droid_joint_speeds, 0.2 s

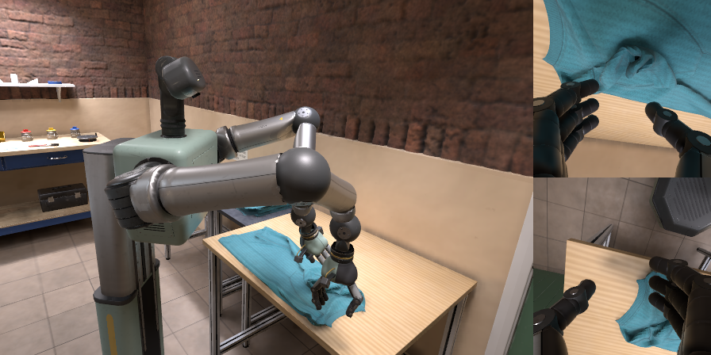R joints 108 16 -120 98 -63 14 17, 522 -73 151, 0 0 -100, -90 44 0, 59, tips 0 -39 145, 23 38 147, 0 38 147, -23 38 147. L joints 112 11 -132 118 -70 -11 154, 489 171 127, 31 33 -89, -78 62 -4, 51, tips 0 35 145, 23 -33 147, 0 -34 147, -23 -34 147. Torso joints 791. Base. Camera 406 -832 737, -11 95 -30, 99 12 4

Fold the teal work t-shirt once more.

[0.06, -0.12, -0.08, 0.05, 0.12, 0.03, -0.52, 0.53, 0.000, 0.000, 0.000, 0.000, 0.000, 0.000, 0.000, 0.000, 0.000, 0.000, 0.000, 0.000, -0.09, 0.47, 0.27, -0.46, 0.04, 0.34, -0.36, 0.56, 0.000, 0.005, 0.000, 0.000, -0.008, 0.000, 0.000, -0.006, 0.000, 0.000, -0.005, 0.000, -0.005, 0.000, 0.000, 0.00]
